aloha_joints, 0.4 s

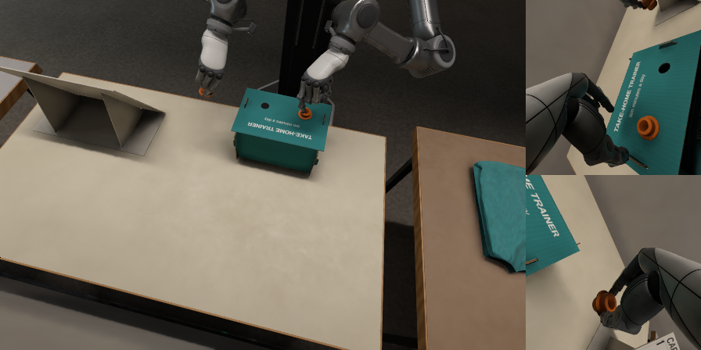R joints 70 60 -78 123 34 -84 62, 654 -225 220, 14 -41 -90, 97 26 4, 17, tips 14 25 134, 17 68 136, 7 49 68, -11 47 60. L joints 46 36 -44 124 32 -88 27, 620 85 212, 21 14 -97, -76 65 -7, 42, tips 12 -10 134, 16 -90 136, 7 -47 79, -11 -44 70. Torso joints 730. Base. Camera 1178 54 797, -45 -8 -89, -24 97 3
[0.796, 0.628, -0.761, 2.172, 0.560, -1.533, 0.471, 0.41, 0.012, -0.010, 0.134, 0.016, -0.090, 0.136, 0.007, -0.047, 0.079, -0.011, -0.044, 0.070, 1.221, 1.048, -1.363, 2.153, 0.590, -1.469, 1.079, 0.16, 0.014, 0.025, 0.134, 0.017, 0.068, 0.136, 0.007, 0.049, 0.068, -0.011, 0.047, 0.060, 0.730, 0.000, 0.000, 0.000]

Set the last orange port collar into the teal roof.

[0.718, 0.728, -0.512, 2.037, 0.937, -1.301, 0.320, 0.39, 0.012, -0.012, 0.134, 0.016, -0.090, 0.136, 0.007, -0.047, 0.079, -0.011, -0.044, 0.071, 1.263, 0.955, -1.377, 2.222, 0.581, -1.466, 1.031, 0.02, 0.016, 0.035, 0.132, 0.018, 0.059, 0.134, 0.007, 0.048, 0.068, -0.011, 0.046, 0.061, 0.729, 0.000, 0.000, 0.000]
